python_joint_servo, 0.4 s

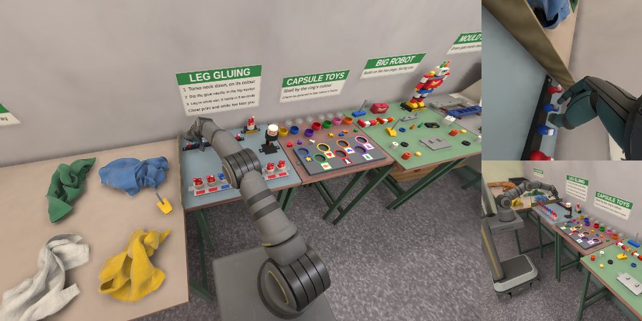R joints -14 62 -1 47 25 29 -74, 716 182 844, 41 -23 -88, 49 87 0, 12, tips 13 22 104, 13 57 105, 5 36 62. Torso joints 472. Base. Head -15 48. Camera 16 139 1442, 64 -17 -74, -26 -97 0
arm.servo_j([-0.243, 1.084, -0.025, 0.821, 0.440, 0.502, -1.293])
arm.gripper.move(0.012)
arm.move_thumb(0.013, 0.022, 0.104)
arm.move_index(0.013, 0.057, 0.105)
arm.move_middle(0.005, 0.036, 0.062)
torso.move(0.472)
base.move(0.000, 0.000, 0.000)
head.move(-0.264, 0.839)

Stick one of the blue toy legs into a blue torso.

arm.servo_j([-0.242, 1.086, -0.024, 0.820, 0.440, 0.502, -1.294])
arm.gripper.move(0.006)
arm.move_thumb(0.013, 0.026, 0.104)
arm.move_index(0.013, 0.053, 0.105)
arm.move_middle(0.005, 0.036, 0.063)
